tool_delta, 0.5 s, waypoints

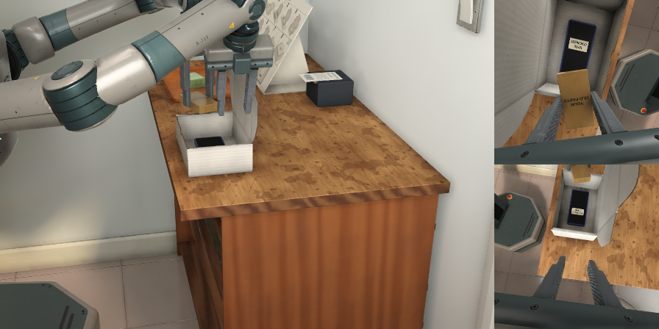R -29 480 1351, -8 93 37, 98 0 20, 44. L -126 567 1657, 0 100 0, -84 0 -53, 54. Base. Camera 682, 0 41 91, 100 0 0

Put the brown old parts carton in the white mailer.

R499500500 L636537512500500541497 B500500500
